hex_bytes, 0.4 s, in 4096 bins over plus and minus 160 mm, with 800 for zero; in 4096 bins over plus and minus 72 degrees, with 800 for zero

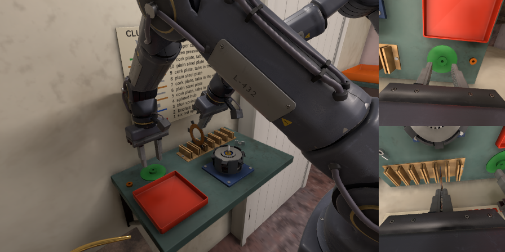R 32 292 619, -31 87 39, -79 0 -62, 2. L -129 358 522, 0 100 0, -78 1 -62, 41. Base. Camera 408, -2 43 90, 100 4 0

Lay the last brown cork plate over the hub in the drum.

7BF7905C76FF80F8A5FF9800800800800800800A0E800800800
